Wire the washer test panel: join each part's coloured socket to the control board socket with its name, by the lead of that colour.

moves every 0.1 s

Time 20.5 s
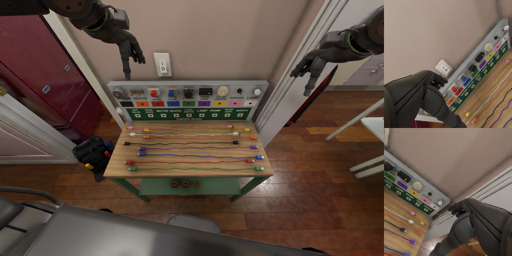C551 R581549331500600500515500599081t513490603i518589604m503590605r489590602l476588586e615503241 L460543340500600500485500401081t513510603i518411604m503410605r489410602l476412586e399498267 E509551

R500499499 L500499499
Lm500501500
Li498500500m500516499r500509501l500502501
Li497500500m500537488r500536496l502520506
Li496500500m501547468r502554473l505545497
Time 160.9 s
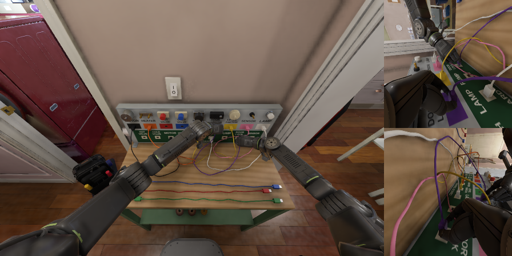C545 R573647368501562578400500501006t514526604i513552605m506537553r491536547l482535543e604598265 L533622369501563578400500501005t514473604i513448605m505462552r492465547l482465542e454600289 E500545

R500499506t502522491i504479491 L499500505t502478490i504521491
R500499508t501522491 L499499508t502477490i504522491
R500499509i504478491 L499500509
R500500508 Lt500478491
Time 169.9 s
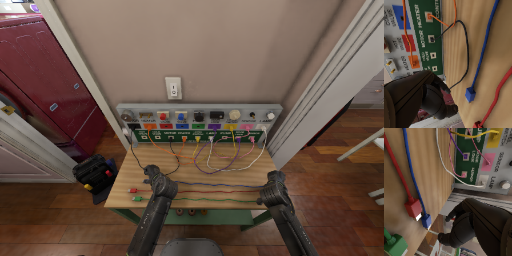C545 R605649306576565499501500600016t512519604i513559605m505537562r492534555l482533550e584619210 L447649314424564501499500400015t512480604i513441605m506463563r492467555l483468550e454627221 E500545

R499506499 L499506499
R498513500500501499500 L499514498
R498521500 L499523497
R498525500500502499500 L499527497
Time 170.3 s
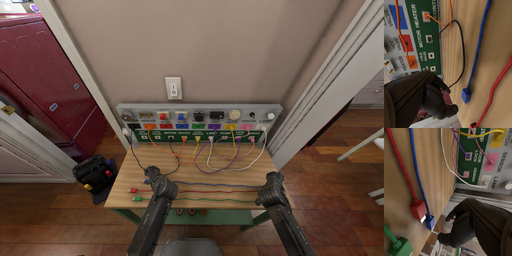C545 R605652306577564498502500600016t512519604i513559605m505537562r492534555l482533550e582620210 L447652314423564501499500400015t512480604i513441605m506463563r492467555l483468550e453627220 E500545

R498523499 L499524498
R499518499 L499518499
R499510499 L499510500
L499505500500500500500
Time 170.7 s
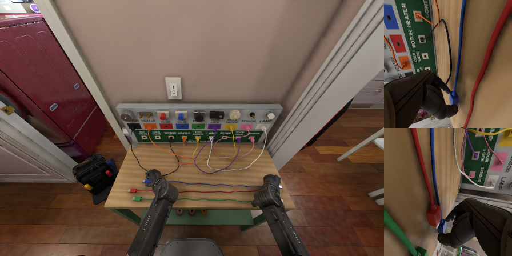C545 R605659306577564497503500600016t512519604i513559605m505537562r492534555l482533550e580621211 L447659313423564501499500400015t512480604i513441605m506463563r492467555l483468550e453627220 E500545

hold
L500500499
hold
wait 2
Rt500502500i500498500 Lt500498500i500502500
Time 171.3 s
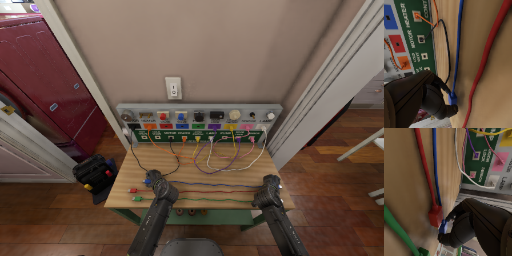C545 R605659306577564497503500600016t512519604i513559605m505537562r492534555l482533550e580621211 L447660313423564501499500400015t512480604i513441605m506463563r492467555l483468550e453627220 E500545

Rt500507500i500492500 Lt500492500i500507500
Rt500505500i500495500 Lt500497500i500504500
Rt501505499i501495499m500500499r500500499l501500499 Lt501494499i501506499m500500499l500499499
Rt500500501i500498500m500499500r499500500l501500500 Lt500498500i500503500l500499500
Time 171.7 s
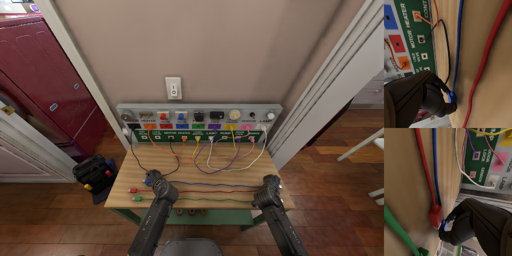C545 R605659306577564497503500600008t513524604i513553605m505537562r492534555l482533550e580621211 L447660313423564501499500400008t512475604i513447605m506463562r492467555l482467549e453627220 E500545

Ri500498500 Lt500497500i500504500
Rt500502499i500497499 Li500502499
Rt501508497i501492497m500500498r500500498l500500498 Lt501493498i501507498m500500498r500499498l500500499
R499498499t501512496i502489496m500500497 Lt502489496i502511496m500500497r500500497l500500498
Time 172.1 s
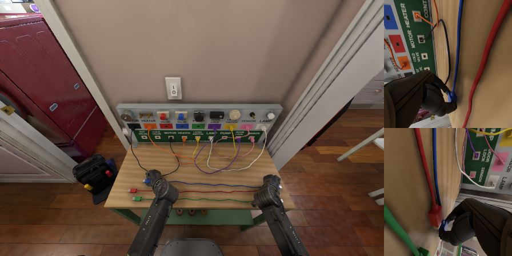C545 R605659306577564497503500600006t513525604i513551604m505536561r491534554l482533549e580621211 L447660313423564501499500400006t512474604i513448605m506463561r492466554l482467549e453627220 E500545

R498488499 L499497500i502510497
R495476500500499500500m500500497r500500498l501500498 L499493501500501500500t501488496i502512496m500500497r500500498l500500498
R487463504500495500500m500500497r500500498 L499488502500505500500r500500498l500500498
R477456510501490500500r500500498l501500498 L499484502500510500500m500500497r500500498
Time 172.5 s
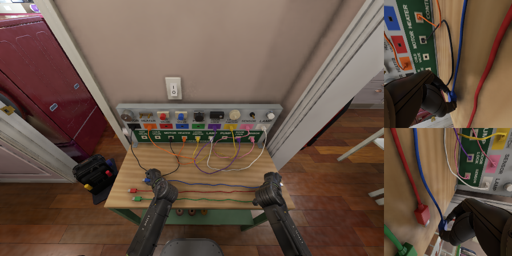C545 R602651307577564500500500600006t512525604i514551604m505536558r491533552l482533547e581620210 L447657314423564503496500400005t513474604i513448605m506463558r492466551l482467547e452627220 E500545

R465455518501484499500m500500497r500500498l500500498 L499481503501516500500t501489497r500500498l500500498
R456459524501480499500 L499479504501520501500
R449465529501477499500m500500497r500500498l500500498 L499480508501522501500m500500498r500500498l500499498e458497498
R445469531501476499500 L499482511501523501500
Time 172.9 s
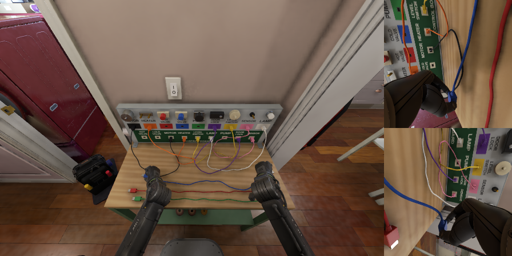C545 R588638316576563517478499598006t512525604i514551604m505536555r492533550l482533545e583620215 L447651317425563520474500403006t513474604i513448605m506463555r492466549l482466545e444626218 E500545

R443472532501475499500 L499485516501524501500
R442475532501475500500t502510497m500501499r500501498l500501499 L499488519501524500500m500499498r499499499l500499498
R441478530501475500500 L500490522501524500500
R440480529501476500500 L500492524501524500500
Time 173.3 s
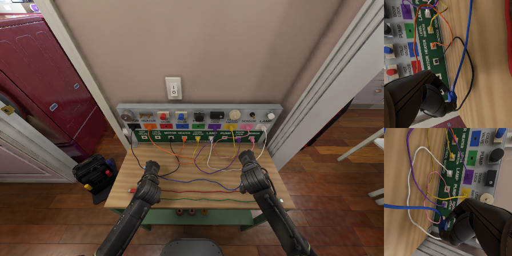C545 R569630327568562538452499588006t513525604i514551604m505537553r492534548l482534543e584622226 L447647324433563540449501414006t513474604i513448605m506462553r491466548l482465543e430624221 E500545

R438483527501476499500 L500494525501524500500
R436484525501475500500 L500496526501524501500r500499499
R435487522501475500500 L500496527501523500500
R434488520501475500500 L500497528501523500500
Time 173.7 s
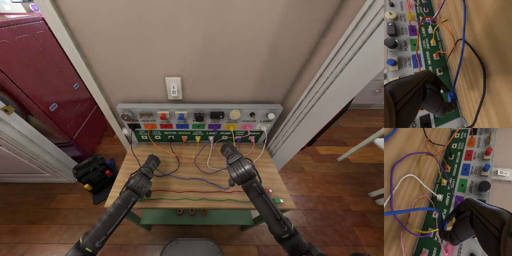C545 R548625336556561556430499571006t513525604i514551604m505537553r492534548l482534543e582622238 L448645333446562557428501431006t513474604i513448605m506462553r491465547l482465542e416620229 E500545

R434491518501475500500 L500498529501524500500
R433492517501475500500 L500499530500524500500
R432494516501475500500 L499500531500524500500
R432495515501475500500 L499500531501524500500
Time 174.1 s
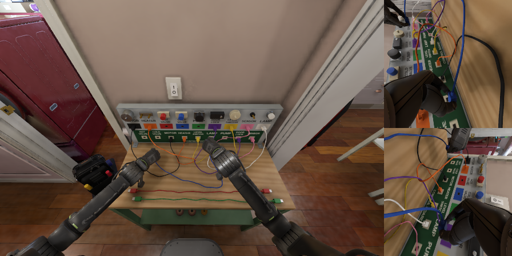C545 R525622342539560570413499549006t513525604i514551604m505537553r492534548l482534543e577622250 L449645344463561570412501453006t513474604i513448605m506462553r491465547l482465542e404612240 E500545

R432496516501475500500 L499501531501524500500
R433497516501475500500 L499501531501524500500
R435497518500476500500 L499502531500524500500
R438498521500476500500 L499503530500523500500
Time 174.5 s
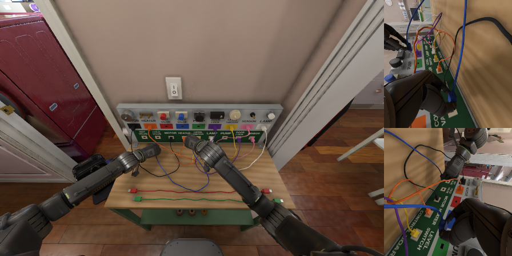C545 R502621348519559578403500524006t513525604i514551604m505537553r492534548l482534543e571619262 L451646354484560578402501480006t513474604i513448605m506462553r491465547l482465542e395598256 E500545

R449499526500478500500 L497502528501520500500
R461501530501480500500 L494502526501517501500e503430566
R478502530501485501500 L491500521501512502500e510442554
R490502527 L493499516500508502500e513460539
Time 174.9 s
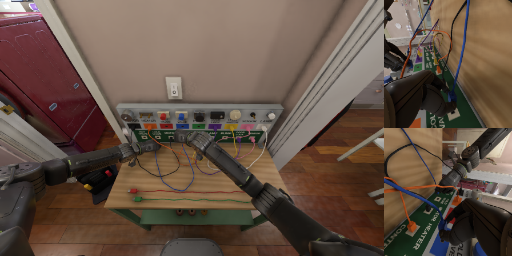C545 R489622357503559581400501503006t513525604i514551604m505537553r492534548l482534543e566612274 L450647362499559581400501498006t513474604i513448605m506462553r491465547l482465542e395578275 E500545

R498502519500496501500 Le510479522
L500499503
hold
hold
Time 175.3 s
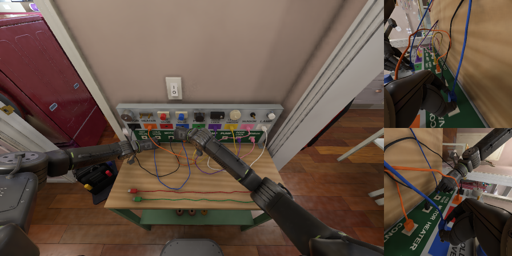C545 R489623361501559581400501501006t513525604i514551604m505537553r492534548l482534543e566609278 L449647364500559581400500500006t513474604i513448605m506462553r491465547l482465542e397572280 E500545

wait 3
R501499499
hold
R502499499 L503499498
hold
L503499498
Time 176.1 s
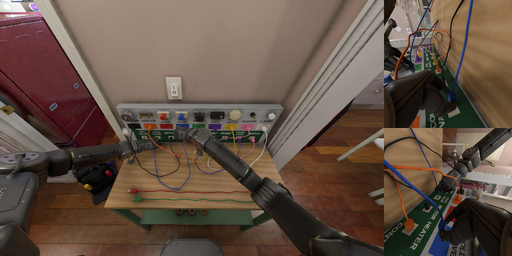C545 R489623361501559581400500501006t513525604i514551604m505537553r492534548l482534543e566609278 L450647364500559580400500500006t513474604i513448605m506462553r491465547l482465542e397573280 E500545

hold
hold
hold
R501499508499499502500 L501499503499500499500
R502498516498499504500 L500499507
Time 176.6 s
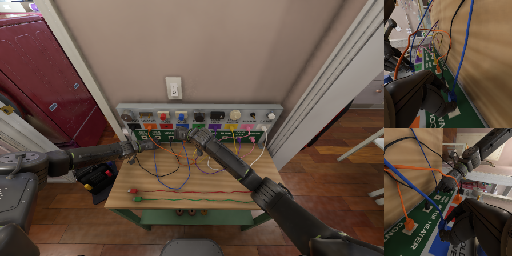C545 R489623362501559581400500501006t513525604i514551604m505537553r492534548l482534543e566609279 L450647364500560580400500500006t513474604i513448605m506462553r491465547l482465542e397573281 E500545

R502498518 L501499510
R502499514 L500499509
R501499508 L501499506
R501499505 L500498505500500500500
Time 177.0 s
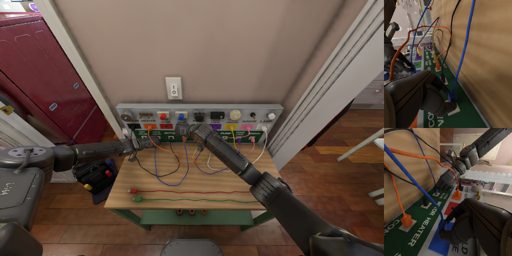C545 R489623367498560580400497500006t513525604i514551604m505537553r492534548l482534543e565606281 L449647367501560580400501500006t513474604i513448605m506462553r491465547l482465542e399571283 E500545

R501499504 L501499504
R501499504 L501499504
R501499504 L501499504
hold
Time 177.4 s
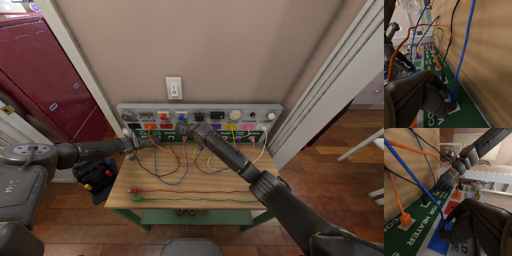C545 R489622369498560580400497500006t514526604i514551604m505537553r492534548l482534543e565605283 L450647369501560580400501500006t513474604i513448605m506462553r491465547l482465542e401571286 E500545

hold
hold
hold
R502500503t500515495i502484493m500501500r500501500 L501499503t501482494i503517494r500499500
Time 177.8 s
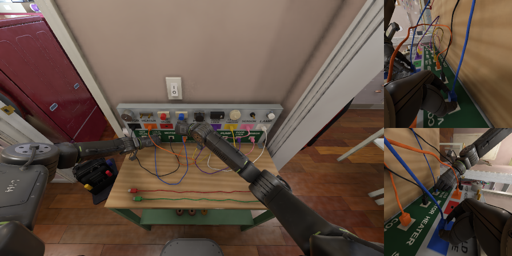C545 R489622369498560580400497500006t514526604i514551604m505537553r492534548l482534543e565605284 L450647370501560580400501501006t513474604i513448605m506462553r491465547l482465542e401571286 E500545

R502499505t501519493i503480491 L501499505t501478491i503521491
R502499507t501520493l500501499 L501499508i503521491
R502500509r500501499 L501499509
Li498521490
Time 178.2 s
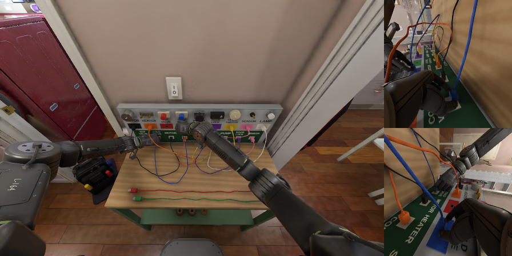C545 R489622371498560580400497500006t514526604i516550604m505538553r492535547l481535543e564604285 L450647371501560580400501500005t515473604i518449605m506462553r492464547l482465542e402570288 E500545

L502500506
hold
hold
R502501502t501516495i501485494 L501500502t500483494i502516494
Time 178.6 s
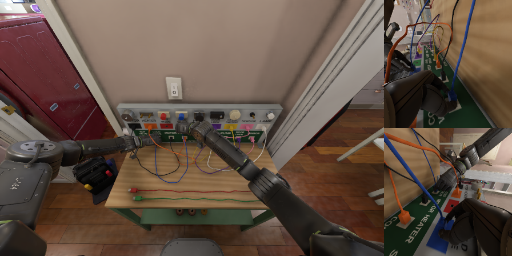C545 R489622371498560580400497500006t514525604i516550604m505538553r492536547l481535542e564604286 L450647372501560580400501501005t514473604i513449605m506462553r492464547l482465542e403570289 E500545

R502501500t500505499i500495499 L501500500t500494499i501505499
R502501499t500499500i500501500 L500500499t500501500i500499500
R501501498t500499500 L500500498t500501500i500499500
R501501493499500499500 L501500492499500500500t500502500i500498500
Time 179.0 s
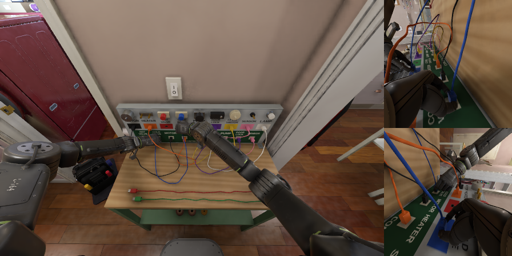C545 R489622370498560580400497500009t514524604i516552604m505538553r492536547l481535542e564604284 L450647370501560580400501500008t514475604i513447605m506462553r492464547l482465542e402570286 E500545

R501501486497500498500 L501500486497501500500
R500500481496500498500 L500500480496501501500
R500499480496500498500 L500499479496501501500
R500499485497500499500 L501499484
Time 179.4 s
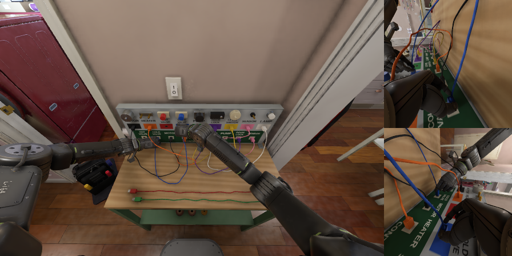C545 R489623364500563577400499500008t514524604i516552604m505538553r492536547l481535542e565606282 L449647365501564577400500501010t514476604i513446605m506462553r492464547l482465542e399569284 E500545

Rt500499500m500500501r500500501l500500501 Lm500501502r500500501l500500501
Rt499499500i498502501m500499504r500500503l500499503 Lt499501500i500499500m500501506r500500503l500502504
R501500499i498504501m500498506r500499503l501497504 Li500498500m500502506r500501503l500501503
Ri498504501m500499506r500499505l500499503 Lr500502505l501502505
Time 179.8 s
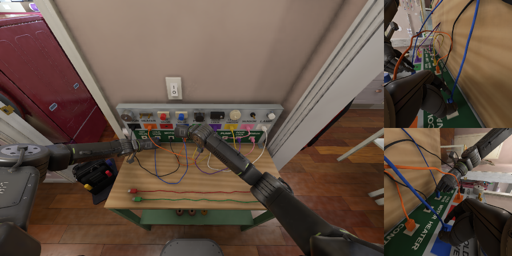C545 R489623363500564576400500500010t513523604i514554605m505536558r492535550l482533546e566606281 L449647363501564577400500501010t513477604i513444605m506464558r492465550l481466546e398569283 E500545

Rt499499500i498503500m500500505l501498503 Lt499501500m499501503r500501503l500500503
Rt499504500i499497500m500500504r500499505l501500504 Lt499496500i499503500m499499504r500501505l501501504
R501499500500501499500 L501499499500499500500
Rm500500501l500500502 L501499500i500504500m500499502
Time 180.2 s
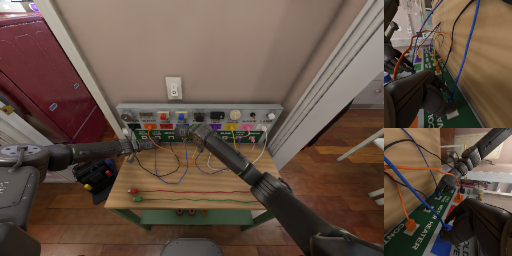C545 R489623363501564576400500501006t512526604i513553605m505536562r492534555l483533550e566606281 L450647364501564577400500501007t512474604i513446605m505464562r492466555l482467550e398569283 E500545

R501499501t500503500i500496500 Lt500497500i500504500
Rt500503500i500496500 L501499501t500497500i500504500
R501499501i500496500 Li500504500
R501499501t500503500i501495500 L501499501t500497500i501505500
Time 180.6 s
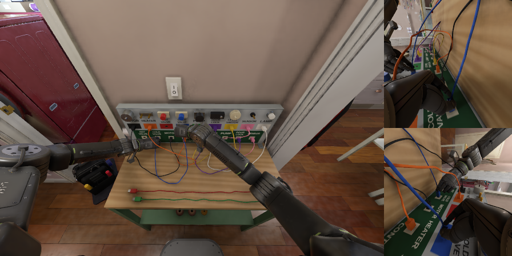C545 R489623364501564576400501501001t513529604i513548605m505536562r492534555l482533550e565606282 L450647364501564577400500501001t513471604i513451605m505463562r492466555l482467550e398569283 E500545

R501499502t500503500i501495500 L501499502t500497500i501505500
R501499503t500503500i501495500 L501499504t500497500i501505500
R501499506t500499500i500497500 L501498506i500501500
R501499508t501512496i502487495m500500499r500500499l500500499 L501499508t501490497i502512496m500500499r500500499l500500499
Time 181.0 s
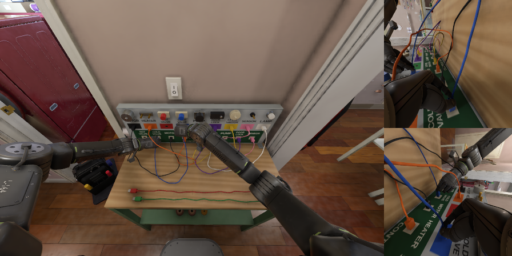C545 R489623365501565576400500501000t513529605i514545606m505536562r492534555l482533550e565605283 L450647366501564577400500501000t513469604i514453606m505463562r492466555l482467550e399569285 E500545

R502500511t502525489i504476487m500500497r500500497l501500498 L501499511t502479491i504522489m500500497r500500497l500500498
R502501514t503533483i506470480 L501500514t503469484i506532481
R502502516m500500497l501500498 L500501516m500500497l501500498
R502502517t503532483m500500497r500500498l500500498 L500502516m500500497r500500498l501499498
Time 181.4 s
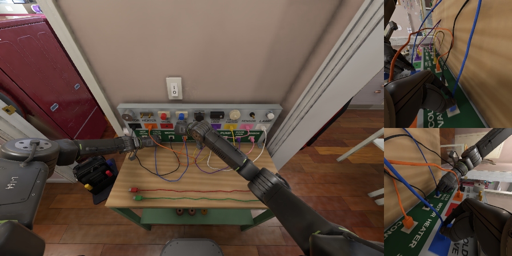C545 R489623369501565576400500501000t514530604i515545606m505536559r492534553l483533548e564604286 L450647369501564576400500501000t515469604i514454606m505463559r492466553l482467548e402568289 E500545

R503502513r500500498 Lt503469483r500500498
Ri506469480m500500497r500500498l500500498 Li506532480m500500497r500500498l500500498
hold
Rm500500497r500500498l501501498 Lm500500498r500500498l500500498
Lm500500498r500500498
R503503511t502531484l500500499 L500501512i505532481m500500498
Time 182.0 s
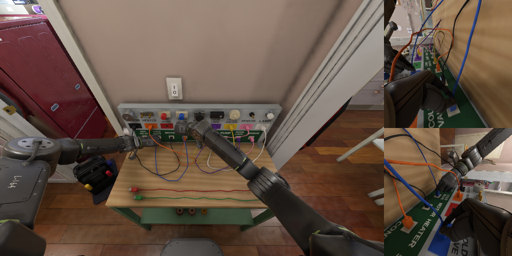C545 R489623370501565576400501500000t515530604i515545606m505536554r492533549l483533545e563604288 L450647370501565576400500501000t515469604i515454606m505463555r492466550l482467545e403568291 E500545

R503503506t501523490i503478488m500500501r499500500l500500501 L500501506t500478490i503523488m500500501r500500501l500500501
R503502498t499504497i500498497m500500505r500500502l500499502 L500501499t499496497i500503497m500500505l501501502
R503499488t498491500i498512499r500501504l500500504 L500498493t497510500i498489499m500500508r500500505l500501504
R503495477501501500500t498488500i498514499m500500505r500501504 L501493488500499500500t497512500i498486499m500500506
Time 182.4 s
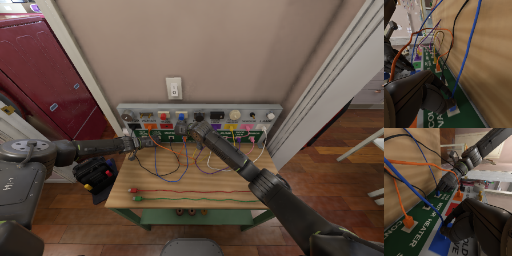C545 R489623366501565576400501501000t514530603i514548605m506536558r492533551l482533546e565605284 L450647367501564576400500501000t515470604i514453605m505464559r492466551l482467546e400568286 E500545

R504490461500505500500t499487501i498514500m500500505r500500503l500500503 L503486480500495500500t498514501i498485500m500500504
R508485450501510500500t499494501i499506501m500500503 L505479472500490500500t499508500i499492500r500500502l500500502
R516488449501515500500r500500502e504526466 L503476470501486500500t500502500i500499500
R525493455501517500500t500501500l500500501e506525463 L500476473501484501500t500499500
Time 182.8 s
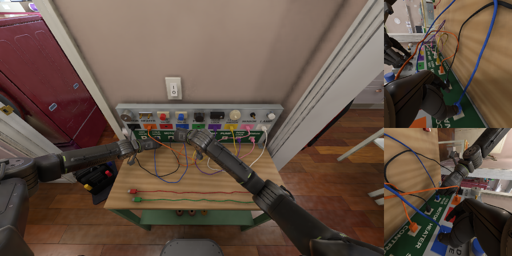C545 R491619352507564576400500509017t512519605i512560606m506536562r492534554l482533549e567611275 L451642359494565576400501492018t512482604i513439605m505464563r492466555l482468549e392575273 E500545

R535499461500519500500 L497477476501481501500
R544503464500521500500i500499500 L496478475501479501500
R550506464500523500500 L496479471501476500500
R554508465500524500500 L496481467501476500500
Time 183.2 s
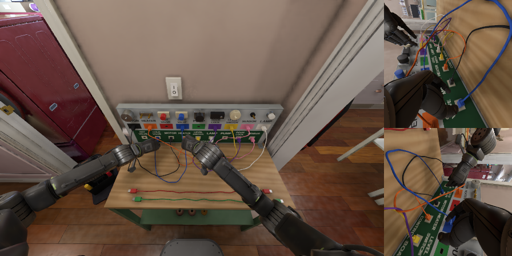C545 R504620340524564573405500531015t512520604i513559606m506536562r492534555l482533550e572618261 L449636350477565572404499470016t512481604i513441605m505464563r492466555l482468550e390589258 E500545

R556509466500525500500 L495484464501475500500
R558510468500525500500 L494489463501476500500
R558511470500525500500 L493493463501475500500
R558512471500525499500e510507451 L493496464501476500500
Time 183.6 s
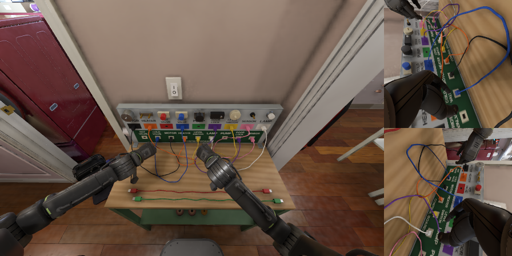C545 R523623329542565564417499556015t512520604i513559606m506536562r492534555l482533550e578622247 L446632338458565564416500445016t512481604i513441605m505464563r492466555l482468550e390595249 E500545

R558512472500525499500e497509443 L492498464501476500500e508516482
R558513472500524499500e482510435 L492501463501476500500e509516483
R559514473500525499500e477507436 L491503463500476500500
R560515473500525499500e482502444 L491505463500476501500
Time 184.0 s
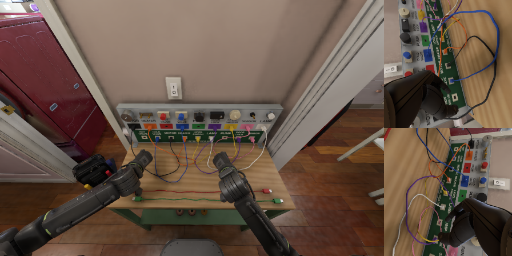C545 R542627320557565550435499576015t512520604i513559606m506536562r492534555l482533550e575625227 L442631326442564550434500425016t512481604i513441605m505464563r492466555l482468550e392600242 E500545

R560515475500525499500e481499450 L491507465500476501500e520526477
R561515476500525499500e484496457 L492509466500476500500e539540458
R561516477499525499500e487495464 L491512467500476500500e556548442
R561516476499524499500 L489514466500476500500e566545436
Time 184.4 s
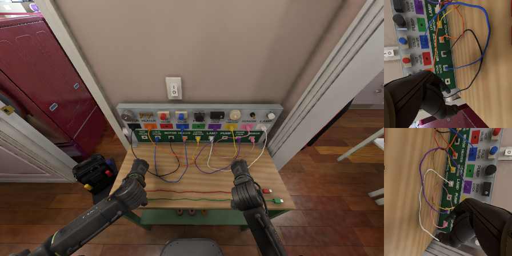C545 R563632312569565532458500591015t512520604i513559606m506536562r492534555l482533550e571624212 L439634315431565533457501410016t512481604i513441605m505464563r492466555l482468550e402611231 E500545

R561518477500524499500 L487518467499476501500e566535442
R560519478500524499500e503494482 L488521469499476501500e562525453
R555523480500524499500e503495487 L491524475500477501500e560519464
R546527484500522499500 L496527484500479501500e557515477
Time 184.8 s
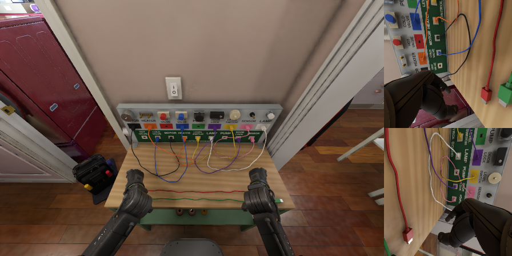C545 R582638305575565512484500599015t512520604i513559606m506536562r492534555l482533550e571622206 L433640304425565513483500401016t512481604i513441605m505464563r492466555l482468550e422620214 E500545

R534528488500518499500 L499526493500483501500e551512488
R519527493500512500500e495501500 L502522498500489500500e539508494
R508521497e500500502 L502515500500494500500e525504497
R502512499500503500500e503500502 Le513502498
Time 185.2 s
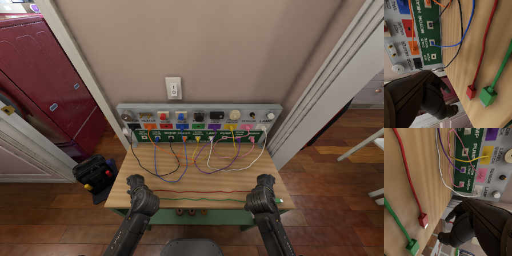C545 R591647301576564500500500600015t512520604i513559606m506536562r492534555l482533550e570622205 L433648301423564500500500400016t512481604i513441605m505464563r492466555l482468550e435624210 E500545

L501504500
hold
hold
hold
hold
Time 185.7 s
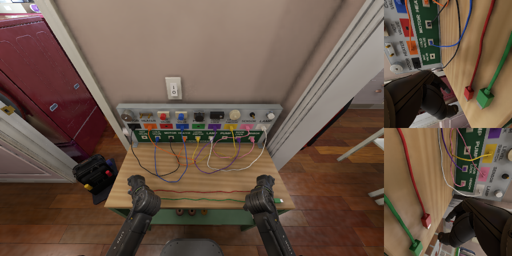C545 R591649301577564499501500600015t512520604i513559606m506536562r492534555l482533550e571622205 L433649302423564500500500400016t512481604i513441605m505464563r492466555l482468550e437624210 E500545

hold
hold
hold
R499500500 L498500501
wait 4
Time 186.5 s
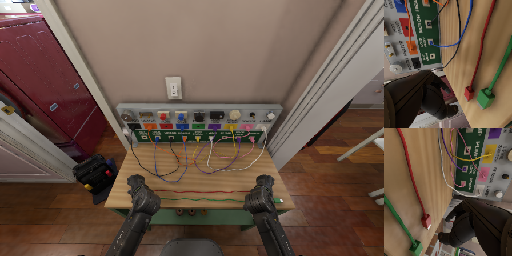C545 R591649301577564499501500600015t512520604i513559606m506536562r492534555l482533550e571622205 L432649302423564500500500400016t512481604i513441605m505464563r492466555l482468550e437624210 E500545

R498506499500499500500 L499506500
R497513499 L499513500
R497522499 L499522500
R498526499500499500500 L499526500
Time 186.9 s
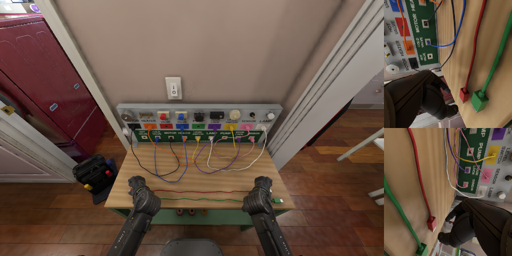C545 R590653301577564500500500600015t512520604i513559606m506536562r492534555l482533550e570622205 L432653302423564500500500400016t512481604i513441605m505464563r492466555l482468550e437624210 E500545

R499524500 L499524500
R499518500 L500518500
L500510500
hold
